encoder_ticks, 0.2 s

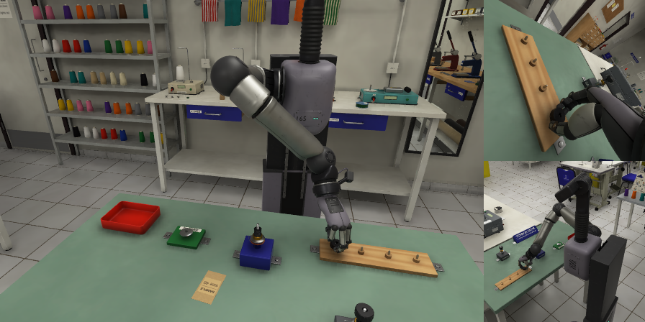R joints 109 17 46 114 43 49 -73, 460 34 30, 0 0 -100, 97 26 0, 21, tips 13 22 104, 20 55 106, 6 55 105, -8 36 47. Torso joints 817. Base. Camera 1029 -161 501, -91 -5 -42, -5 100 0
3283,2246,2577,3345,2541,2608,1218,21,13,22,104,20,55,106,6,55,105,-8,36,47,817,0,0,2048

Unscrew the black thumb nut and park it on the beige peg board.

3294,2248,2579,3351,2553,2607,1212,23,13,20,104,20,57,106,6,56,105,-8,35,48,817,0,0,2048
